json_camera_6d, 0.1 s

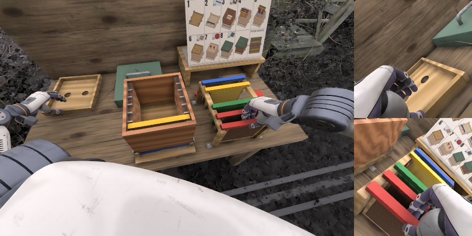R 264 12 489, 0 55 84, -32 -79 52, 15, tips 15 30 125, 21 60 126, 4 59 125, -13 56 122, -28 55 109. L -560 -62 641, 7 14 99, -15 98 -13, 37, tips 15 -21 125, 21 -72 125, 4 -73 125, -12 -73 122, -28 -75 110. Base. Head 19 57. Camera 570, 0 -55 -84
{"right": {"position": [0.264, 0.012, 0.489], "rotation": [-0.947, 0.270, -0.176, -0.322, -0.792, 0.519], "gripper": 0.015, "thumb": [0.015, 0.030, 0.125], "index": [0.021, 0.060, 0.126], "middle": [0.004, 0.059, 0.125], "ring": [-0.013, 0.056, 0.122], "little": [-0.028, 0.055, 0.109]}, "left": {"position": [-0.560, -0.062, 0.641], "rotation": [0.986, 0.138, -0.090, -0.149, 0.980, -0.132], "gripper": 0.037, "thumb": [0.015, -0.021, 0.125], "index": [0.021, -0.072, 0.125], "middle": [0.004, -0.073, 0.125], "ring": [-0.012, -0.073, 0.122], "little": [-0.028, -0.075, 0.110]}, "base": [0.000, 0.000, 0.000], "head": [0.325, 0.993]}

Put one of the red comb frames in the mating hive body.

{"right": {"position": [0.264, 0.007, 0.481], "rotation": [-0.947, 0.270, -0.176, -0.322, -0.792, 0.520], "gripper": 0.001, "thumb": [0.016, 0.050, 0.119], "index": [0.021, 0.048, 0.122], "middle": [0.005, 0.054, 0.123], "ring": [-0.012, 0.054, 0.121], "little": [-0.028, 0.055, 0.109]}, "left": {"position": [-0.560, -0.062, 0.641], "rotation": [0.986, 0.138, -0.090, -0.149, 0.980, -0.131], "gripper": 0.037, "thumb": [0.015, -0.021, 0.124], "index": [0.021, -0.072, 0.125], "middle": [0.004, -0.072, 0.125], "ring": [-0.012, -0.073, 0.122], "little": [-0.028, -0.075, 0.110]}, "base": [0.000, 0.000, 0.000], "head": [0.325, 0.992]}
